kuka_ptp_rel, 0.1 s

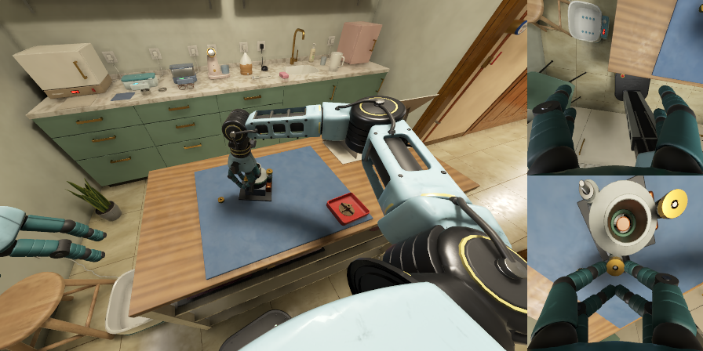R joints 97 39 -104 91 -85 80 12, 513 -173 116, 0 0 -100, -78 -63 0, 18, tips 18 -17 130, 19 18 131, -19 6 127, -19 -6 127. L joints 131 63 -104 125 -62 98 -28, 352 213 296, 0 0 -100, 0 -100 0, 112, tips 19 66 131, 19 -66 131, -19 -66 131, -19 66 131. Torso joints 739. Base. Head -28 47. Camera 124 -38 579, 60 -33 -73, -47 -88 0

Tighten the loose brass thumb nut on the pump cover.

R: PTP_REL {A1 0.18, A2 -0.32, A3 -0.19, A4 -0.61, A5 0.31, A6 -0.47, A7 10.33}
R: GRIP(3.5)
L: PTP_REL {A1 0.05, A2 -0.02, A3 0.04, A4 -0.06, A5 0.07, A6 0.07, A7 -0.01}
